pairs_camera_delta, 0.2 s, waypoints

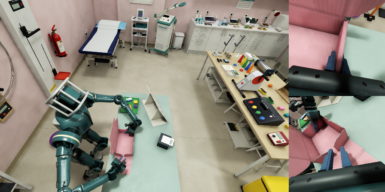R -182 541 1211, 25 -13 96, 80 59 -13, 20. L -193 377 1469, -62 55 56, 3 -70 72, 11. Base. Camera 2116, 7 -71 -70

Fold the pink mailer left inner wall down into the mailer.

R: position x=+3 y=+29 z=-12 rotation rx=-10.8 ry=+0.5 rz=+16.0 grip=-3 | L: position x=-6 y=+7 z=+8 rotation rx=+0.4 ry=-1.7 rz=+2.5 grip=-1 | base forward=-1 left=+0 turn_left=+0.0
